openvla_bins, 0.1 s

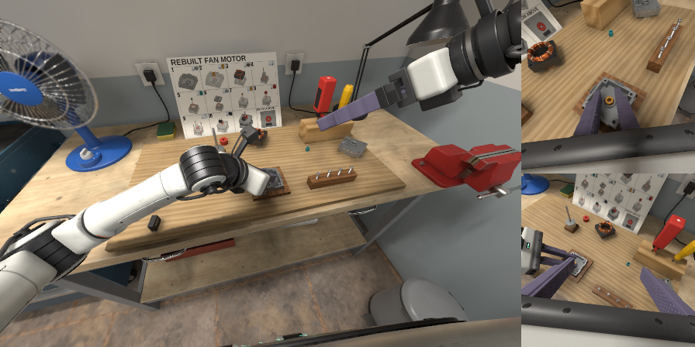R 181 -128 369, -43 8 90, 80 -43 42, 128. L 19 6 514, 43 5 90, 80 43 -41, 26. Base. Camera 1329, 0 -69 -72

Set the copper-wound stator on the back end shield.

128 128 128 128 128 128 255 128 126 126 128 128 128 51 128 128 128
